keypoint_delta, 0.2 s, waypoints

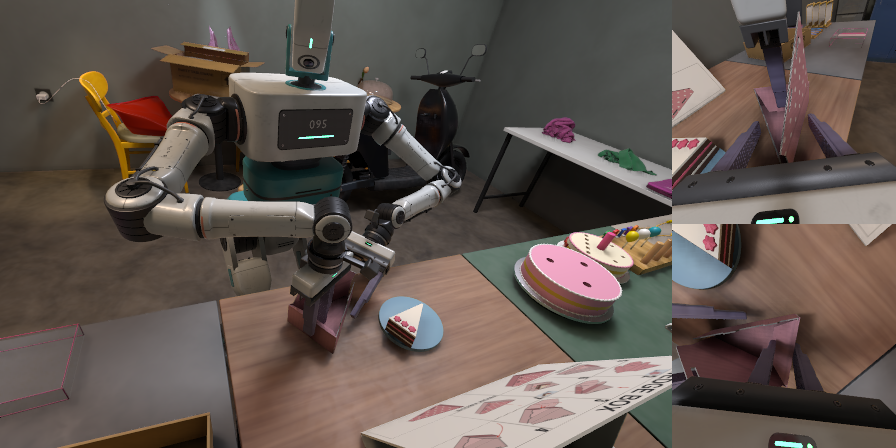R 34 545 441, 0 100 0, -58 0 -82, 30. L 79 549 509, -47 50 -73, -84 0 54, 88. Base. Camera 581, 8 55 83, 99 -14 0

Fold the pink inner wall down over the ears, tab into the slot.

R499509499495499490511500511 L506501498495500508490500500 B500500500
